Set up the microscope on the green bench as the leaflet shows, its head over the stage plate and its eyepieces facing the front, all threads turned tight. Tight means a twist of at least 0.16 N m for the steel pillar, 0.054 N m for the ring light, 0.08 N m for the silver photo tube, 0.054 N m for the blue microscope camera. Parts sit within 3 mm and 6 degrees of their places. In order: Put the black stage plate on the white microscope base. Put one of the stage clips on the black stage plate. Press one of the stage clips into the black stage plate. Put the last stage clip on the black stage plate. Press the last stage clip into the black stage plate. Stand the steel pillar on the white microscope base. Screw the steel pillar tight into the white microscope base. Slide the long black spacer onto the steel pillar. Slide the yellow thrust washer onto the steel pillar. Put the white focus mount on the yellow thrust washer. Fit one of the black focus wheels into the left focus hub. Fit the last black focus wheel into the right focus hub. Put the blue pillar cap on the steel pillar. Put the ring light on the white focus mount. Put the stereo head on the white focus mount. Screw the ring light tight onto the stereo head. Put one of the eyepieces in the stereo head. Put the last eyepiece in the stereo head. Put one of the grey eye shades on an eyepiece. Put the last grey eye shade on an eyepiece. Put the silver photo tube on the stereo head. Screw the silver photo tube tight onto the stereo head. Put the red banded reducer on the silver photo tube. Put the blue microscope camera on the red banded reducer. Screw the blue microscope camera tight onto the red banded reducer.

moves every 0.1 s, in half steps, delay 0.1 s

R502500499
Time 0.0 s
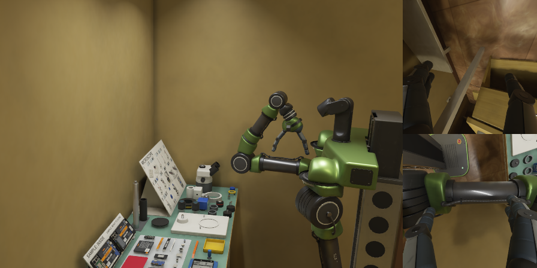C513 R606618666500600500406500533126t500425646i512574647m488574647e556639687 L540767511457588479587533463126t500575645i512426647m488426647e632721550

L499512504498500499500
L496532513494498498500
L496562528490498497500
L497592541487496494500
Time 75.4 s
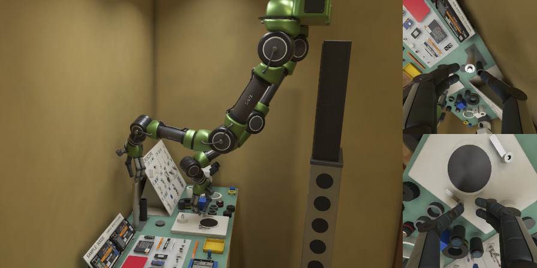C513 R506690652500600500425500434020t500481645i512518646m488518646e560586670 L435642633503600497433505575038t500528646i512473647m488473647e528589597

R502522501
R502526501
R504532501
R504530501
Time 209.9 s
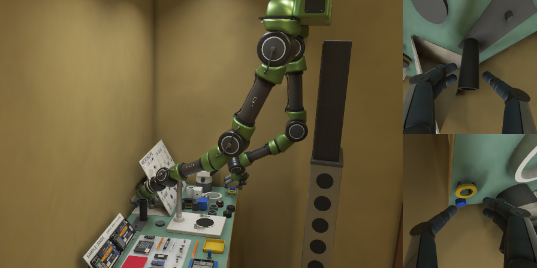C513 R549691739473574562404485477047t500467646i512532647m488531646e617598687 L440683652476577559407500462041t500529645i512471647m488471646e537593598

Lt500495500i500505500m500505500
Lt500495500i500505500m500505500
Lt500495500i500505500m500505500
Lt500495500i500505500m500505500
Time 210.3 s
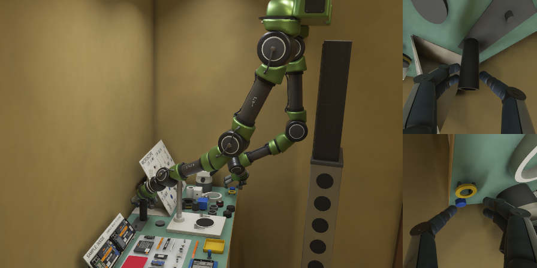C513 R549691739473574562404485477047t500467646i512532647m488531646e617598687 L440683652476577559407500462032t500525645i512475647m488476646e537593598

Lt500501500i500501500m500505500
Lt500496499i500503499m500502499
Lt500488496i500509497m500507498
Lt500479492i500515495m500513495
Lt500478491i500517494m500515495
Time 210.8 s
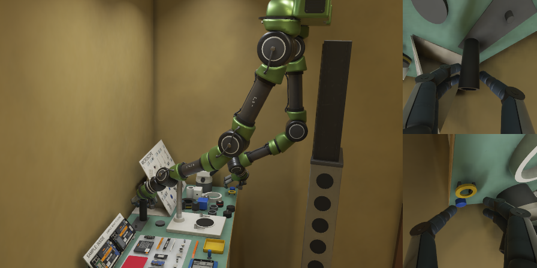C513 R549691739473574562404485477047t500467646i512532647m488531646e617598687 L440683652476577559407500462028t500522645i512477647m488478646e537593598

Li500518494m500516495
hold
L501494498t500481493
L501476498
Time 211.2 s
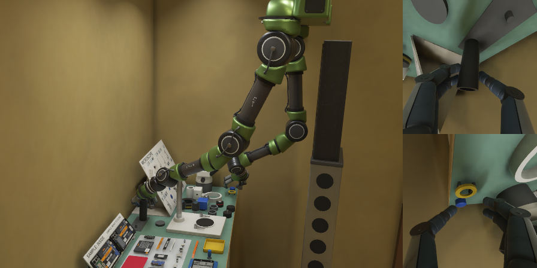C513 R549691739473574562404485477047t500467646i512532647m488531646e617598687 L440683652476577559407500462027t500522644i512477647m488478646e537593598

L502450499
L513418498
L528390496498502499500
L546368493
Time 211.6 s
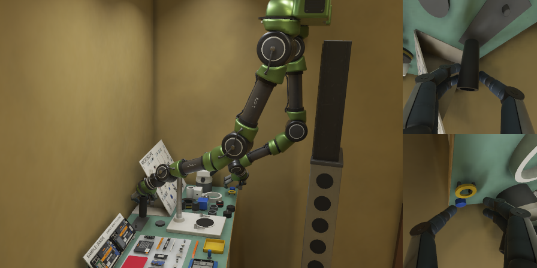C513 R548691739473574562404485477047t500467646i512532647m488531646e617598687 L441672652476577559407500462027t500522644i512477647m488478646e545596594

L559354492496504499500
L567348492
L571346492496504499500
L574350488496504499500
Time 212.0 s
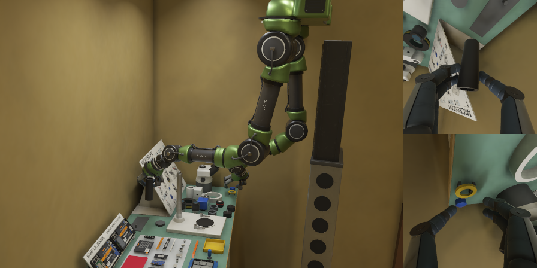C513 R549691739473574562404485477047t500467646i512532647m488531646e617598687 L452647650477579558407500464027t500522644i512477647m488478646e560599589

L579352487494504498500
L589358486495504496500
L598368485493502494500
L609392482493502494500
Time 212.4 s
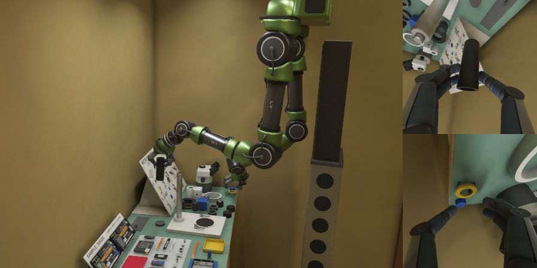C513 R549691739473574562404485477047t500467646i512532647m488531646e616598687 L464626648479581556406499465027t500522644i512477647m488478646e569599585

L612424480494502492500
L588472484495502494500
L553512490497502495500
L520526495
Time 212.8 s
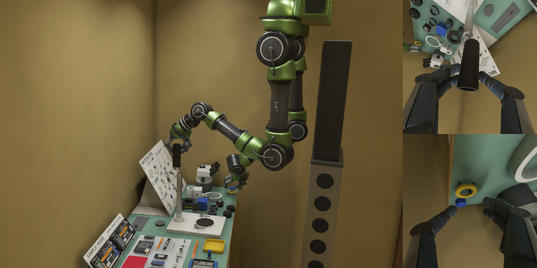C513 R549691739473574562404485477047t500467646i512532647m488531646e616598687 L482616645483583553406502467027t500522644i512477647m488478646e577599579

hold
hold
hold
L502500499
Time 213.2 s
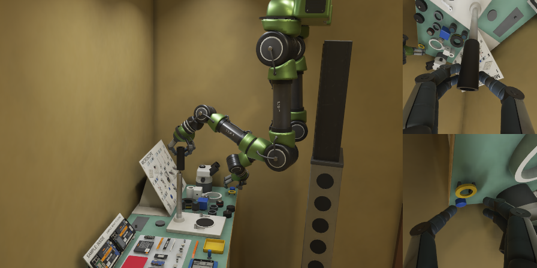C513 R548691739473574562404485477047t500467646i512532647m488531646e616598687 L482618645484583553406502467027t500522644i512477647m488478646e578599579

hold
hold
L502498499502500501500
L501500498506500502500
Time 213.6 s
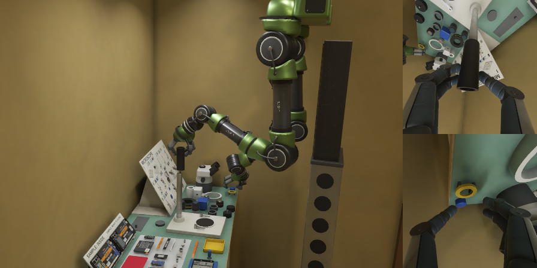C513 R549691739473574562404485477047t500467646i512532647m488531646e616598687 L482618645484583553406502467027t500522644i512477647m488478646e578599579

L501500498508500502500
L501502498510500503500
L501500498510500503500
L501500498510500503500
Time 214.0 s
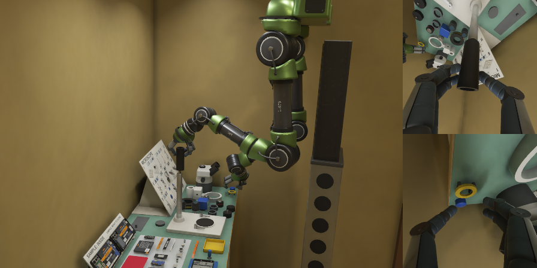C513 R549691739473574562404485477047t500467646i512532647m488531646e616598687 L482618645482580557406503467027t500522644i512477647m488478646e580598578

hold
hold
hold
L502508499
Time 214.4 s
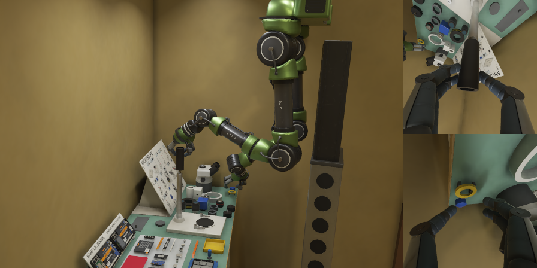C513 R549691739473574562404485477047t500467646i512532647m488531646e616598687 L482618645482579559406503467027t500522644i512477647m488478646e581598578

L503516497
L503524497502500501500
L503526497
L502526499
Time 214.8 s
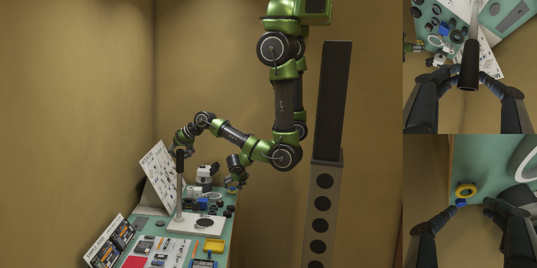C513 R549691739473574562404485477047t500467646i512532647m488531646e616598687 L482623645482578560406503467027t500522644i512477647m488478646e582598577

L502522499
L502516499
hold
L500514500498500499500t500482494i500519493m500517494
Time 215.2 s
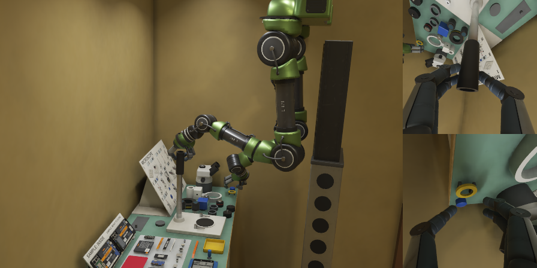C513 R549691739473574562404485477047t500467646i512532647m488531646e616598687 L482623644481578560406503467027t500521644i512477646m488478646e583598577

hold
hold
hold
L499506502
L501498504
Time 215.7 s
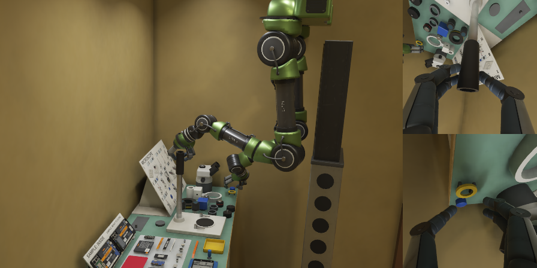C513 R549691739473574562404485477047t500467646i512532647m488531646e616598687 L482623644481578560406502467027t500522644i512477646m488478646e583598577

L499492504
L499488504
L499488502
hold
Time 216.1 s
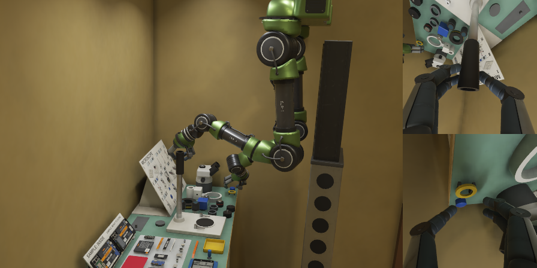C513 R548691739473574562404485477047t500467646i512532647m488531646e616598687 L482622645482578559406503467027t500522645i512477646m488479646e582598577

hold
hold
hold
hold
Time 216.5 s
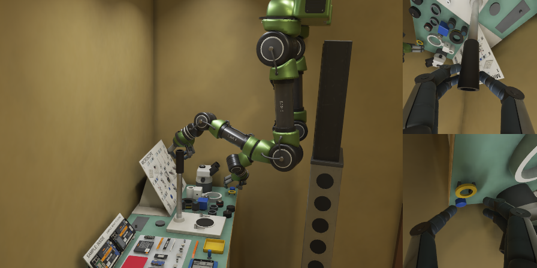C513 R549691739473574562404485477047t500467646i512532647m488531646e616598687 L482622645482578559406503467027t500522645i512477646m488479646e582598577

L502500501498500501500
L501502502495500503500
hold
L502504501
L502506501
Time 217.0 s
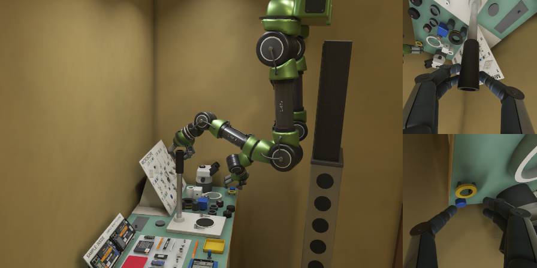C513 R549691739473574562404485477047t500467646i512532647m488531646e616598687 L482622645481579558406501467027t500522645i512477646m488479646e582598577

L502508499
L502506499
L502506499
hold
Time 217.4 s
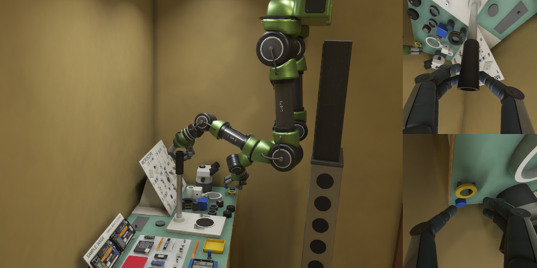C513 R549691739473574562404485477047t500467646i512532647m488531646e616598687 L482623645481579558406501467027t500522645i512477646m488479646e582598577

hold
hold
L502512499
L502526499
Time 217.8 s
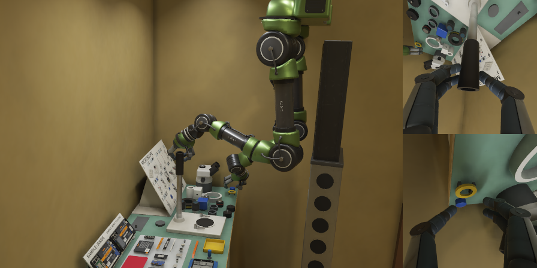C513 R549691739473574562404485477047t500467646i512532647m488531646e616598687 L482624645481579558406501467027t500522645i512477646m488479646e582598577

L502544499
L502556499
L502572499
L502584499
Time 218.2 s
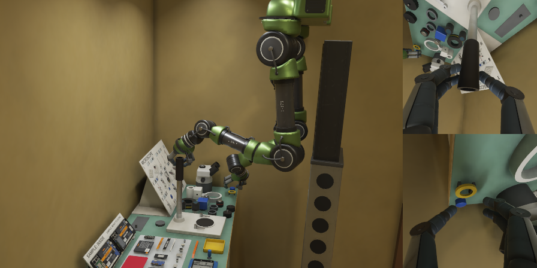C513 R549691739473574562404485477047t500467646i512532647m488531646e616598687 L482633645481579558406501467027t500522645i512477646m488479646e583598576

L502592499
L502594499
L502594499
L502594499
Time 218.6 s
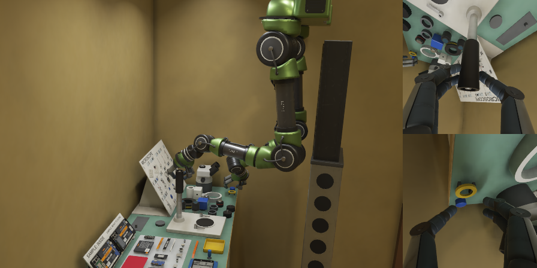C513 R549691739473574562404485477047t500467646i512532647m488531646e616598687 L482651645481579558406501467027t500522645i512477646m488479646e584598576

L502596499
L502594499
L502590499
L501584498
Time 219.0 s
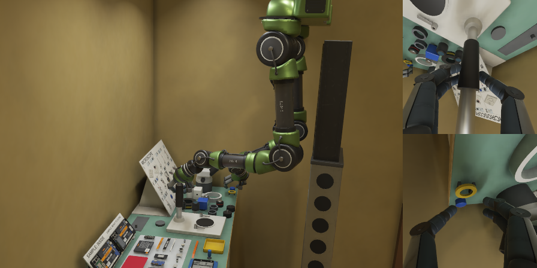C513 R549691739473574562404485477047t500467646i512532647m488531646e616598687 L482667645481579558406501467027t500522645i512477646m488479646e581598577

L502568499
L503548497
L502524499
hold
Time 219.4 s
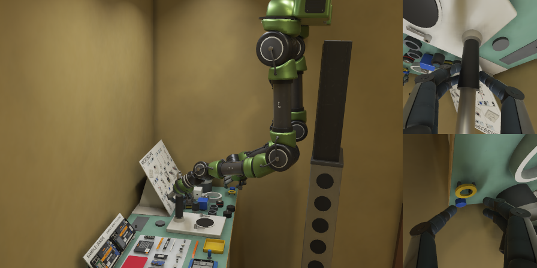C513 R549691739473574562404485477047t500467646i512532647m488531646e616598687 L482675645481579558406501467027t500522645i512477646m488479646e579599579

hold
hold
R502514499
R501528498
R501538498
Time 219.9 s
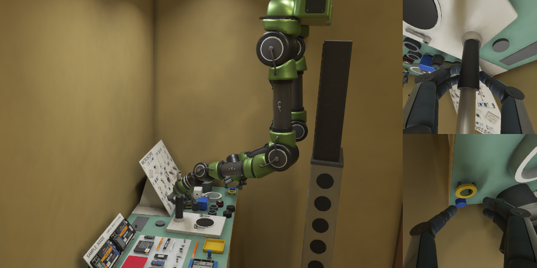C513 R549692739473574562404485477047t500467646i512532647m488531646e615599687 L482675645481579558406501467027t500522645i512477646m488479646e579599579

R501536498
R502526499
hold
hold
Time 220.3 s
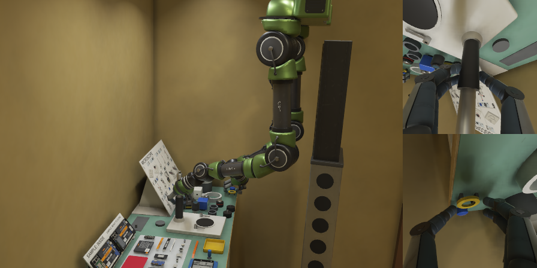C513 R548698739473574562404485477047t500467646i512532647m488531646e611599688 L482675645481579558406501467027t500522645i512477646m488479646e579599579

hold
hold
Rt500505500i500495500m500495500 Lt500490497i500509498m500508498
Lt500501500i500501500m500501500
Rt500505500i500495500 Lt500502500i500499500m500499500
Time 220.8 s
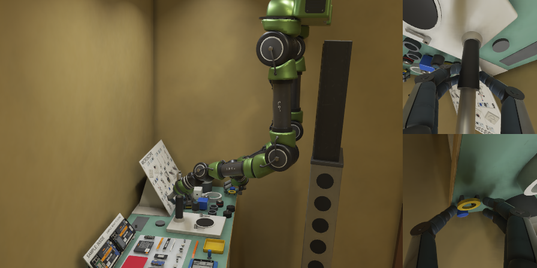C513 R549698739473574562404485477040t500471646i512528647m488528646e611599688 L482675645481579558406501467030t500524645i512476646m488478646e579599579

Rt500506500i500495500m500495500 L501500498t500502500i500497500m500497500
Rt500501500i500495500m500495500 Lt500503500i500496500m500496500
Rt500502499i500499500m500500501 Lt500508500i500492500m500491500
Rt500505498i500497499m500499499 Lt500511500i500491500m500489500
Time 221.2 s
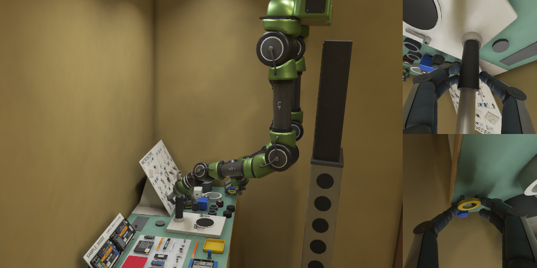C513 R549698739473574562404485477037t500472646i512527647m488524647e612599688 L482675645481579558406501467042t500530645i512471646m488472646e579599579

Rt500509498i500495499m500497499
Rt500508498i500494498
Ri500493498 Li500498500
L504490493
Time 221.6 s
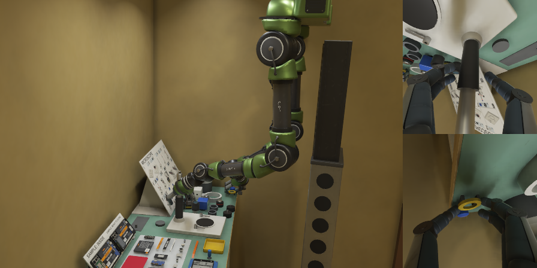C513 R549698739473574562404485477033t500474645i512527647m488521646e612599688 L482675645481579558406501467054t500536645i512465646m488465646e579599579

L508474481
R500490500 L513456468
R501478498 L516442459502498499500
R496458493500496500500 L520442454509490492500
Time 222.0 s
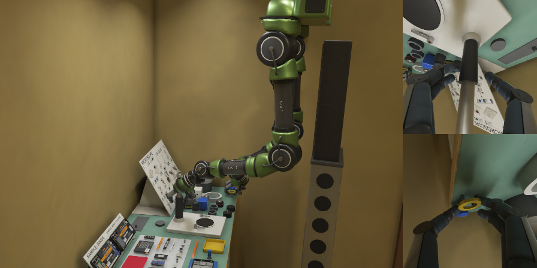C513 R548696739473574562404485477033t500475645i512527647m488521646e612599688 L483668640481579558406502466054t500536645i512465646m488465646e583598577

R487442480501488498500 L522452454519474478500
R467426461499476498500 L522470461530460467500
R449418439496462499500i500491498m500499500 L522486469538450457500
R431412422494452498500 L517496476543444454500
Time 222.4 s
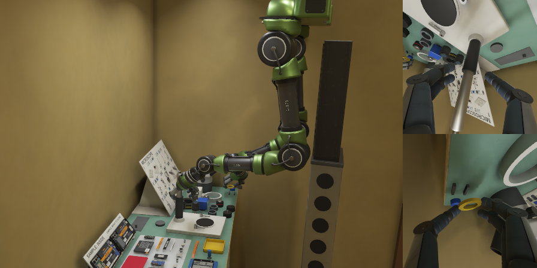C513 R544686733467575558407486466032t500475645i512528647m488521646e619598688 L486663634481573565415522451054t500536645i512465646m488465646e590597576

R420412408494444498500 L516502482543442452500
R416414403494440498500 L515506486541440452500
R414418400494438500500 L512508487539442451500
R415422398494436500500 L512508489540442449500
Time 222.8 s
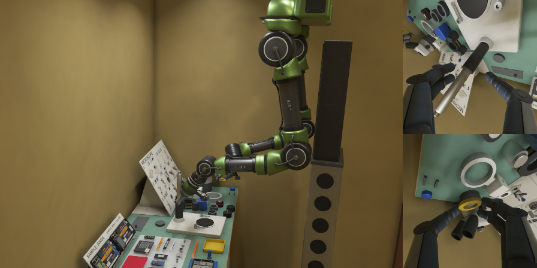C513 R527670715450577539426485434032t500475645i512528647m488520646e624597691 L489664631475561576451560436054t500536645i512465646m488465646e591596578

R416424396494436500500 L511508491540442449500
R416424394496434501500 L511508491540440449500
R419424393496434501500 L509508492538442449500
R421424392496434501500 L508508494536442448500
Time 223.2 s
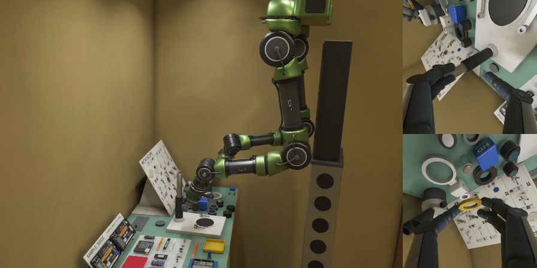C513 R515659699440578518452483414032t500475645i512528647m488520646e622597694 L490665630466552578489580442054t500536645i512465646m488465646e592596580

R421422392495434503500 L506506495537442446500
R424422390497432503500 L507506496535442445500
R426420391499432504500 L507506496535444444500
R427422387499432504500 L507506496533444443500
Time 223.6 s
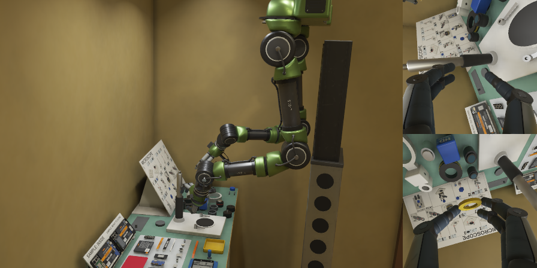C513 R499644678438578489493481402032t500475645i512528647m488520646e616598693 L491666629455549575539586467054t500536645i512465646m488465646e591597581

R427424385501432504500 L507504498533444443500
R428432381501432504500 L507504498532446441500
R431444380503432505500 L507502498532446441500
R438466390503438503500 L507500498532448439500
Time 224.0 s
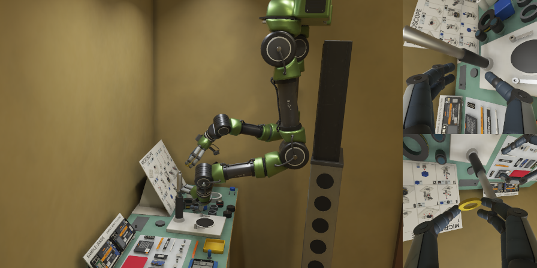C513 R487633657445577467532482407032t500475645i512528647m488520646e605599690 L492667629449552568572570500054t500536645i512465646m488465646e589597582

R451494411503450503500 L507500498532450439500
R467514441501466502500 L507500496533450437500
R486526469 L507498496531452436500
R497526489 L509498496532454434500
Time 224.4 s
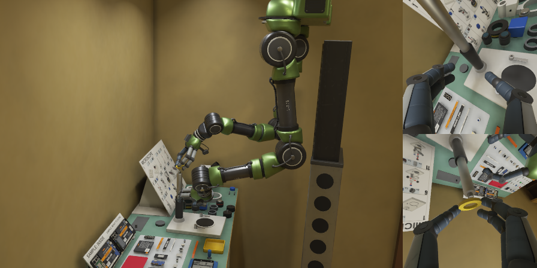C513 R481634647452577458549484414032t500475645i512528647m488520646e597599687 L492667628450558564586541531054t500536645i512465646m488465646e586598584

R502526499 L509496498532456432500
R504522501 L509496496532456432500
R504514501500500500500 L506494495532458432500
L506494493533460430500
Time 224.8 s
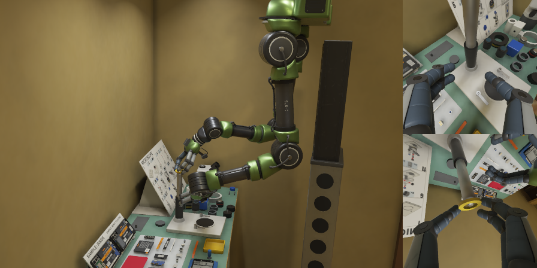C513 R481638647452576457550484415032t500475645i512528647m488520646e597599687 L494667627459566563580493559054t500536645i512465646m488465646e583598585

L506492493535462429500
L507490492535464429500
L507490492535466429500
L507490492535468429500
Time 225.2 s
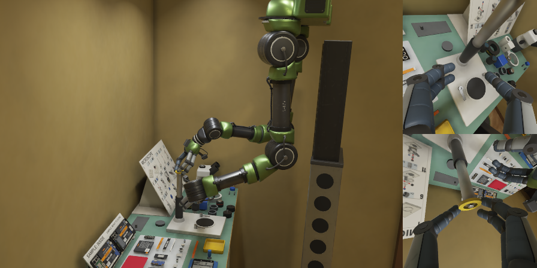C513 R481639647452576457550484415032t500475645i512528647m488520646e597599687 L495666626471567569558455568054t500536645i512465646m488465646e578599585

L507488490536470427500
L508488488538470428500
L506486487540472428500
L506486487540474428500
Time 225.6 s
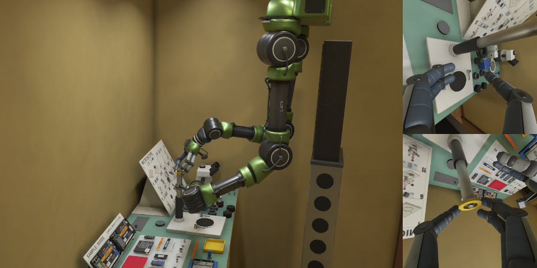C513 R481639647452576457550484415032t500475645i512528647m488520646e597599687 L496663624487558580515421559054t500536645i512465646m488465646e573599585

L504484485542476427500
L506482485542476427500
L507482483544478427500
L507482483543478429500
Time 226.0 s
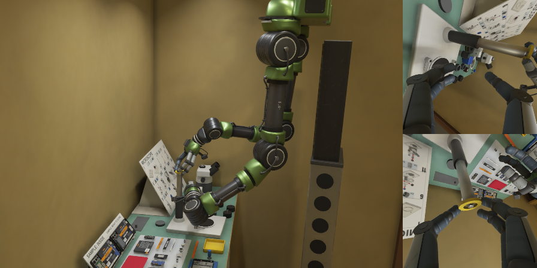C513 R481639647452576457550484415032t500475645i512528647m488520646e597599687 L497660622497539592471412537054t500536645i512465646m488465646e568599584

L506482481545480430500
L505484483538484442500
L503488490525490466500
L503494497
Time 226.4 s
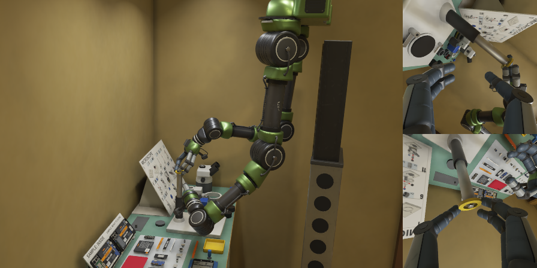C513 R481639647452576457550484415032t500475645i512528647m488520646e597599687 L497658619498522598443419517054t500536645i512465646m488465646e566599583

hold
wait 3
L504500501
L503500503
hold
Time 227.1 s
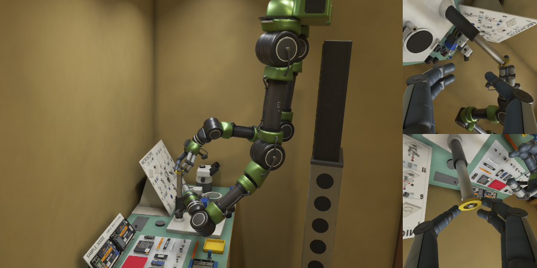C513 R481639647452576457550484415032t500475645i512528647m488520646e597599687 L497657619498520598442420516054t500536645i512465646m488465646e566599583

hold
hold
L504494493517494478500
L506488487534488456500
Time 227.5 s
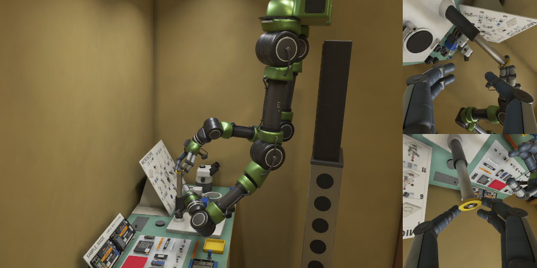C513 R481639647452576457550484415032t500475645i512528647m488520646e597599687 L497657620498519598441421514054t500536645i512465646m488465646e566599583

L508484481548484437500
L506482479553482434500
L508484479556484435500
L508486479558484438500
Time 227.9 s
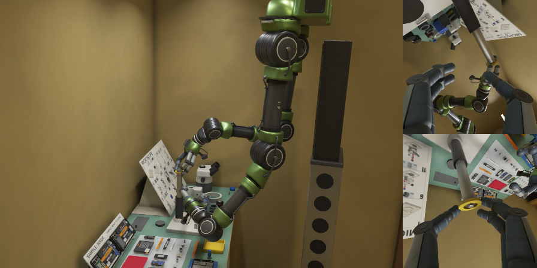C513 R481639647452576457550484415032t500475645i512528647m488520646e597599687 L498654616490492599415448488054t500536645i512465646m488465646e567599583

L508488479557484441500
L508492481552484449500
L506494485543486458500
L505496491532490470500
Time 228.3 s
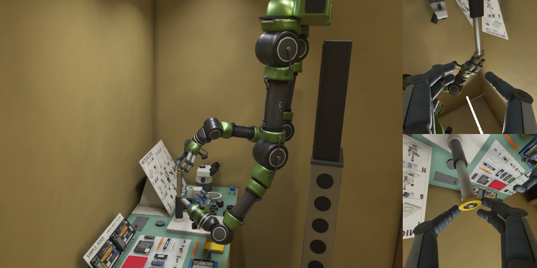C513 R481639647452576457550484415032t500475645i512528647m488520646e597599687 L499652612474465590406487468054t500536645i512465646m488465646e570599585

hold
L502498499508498494500
hold
hold
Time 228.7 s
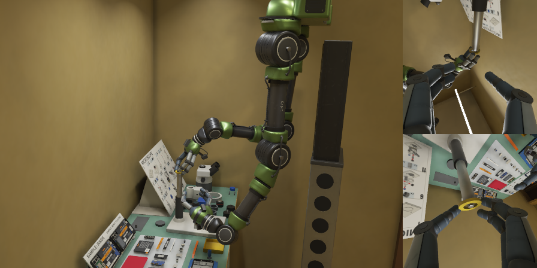C513 R481639647452576457550484415032t500475645i512528647m488520646e597599687 L498652612471462588406494466054t500536645i512465646m488465646e571599585

L502500501500500500500
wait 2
R502500501498500501500
R501500498495500503500
R501500498493500504500
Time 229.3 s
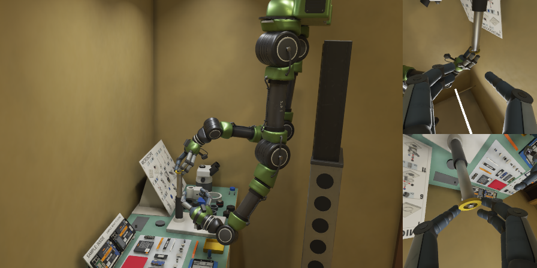C513 R481639647451576457550483415032t500475645i512528647m488520646e598599687 L498652612471462588406494466054t500536645i512465646m488465646e571599585

R501500498
hold
hold
hold
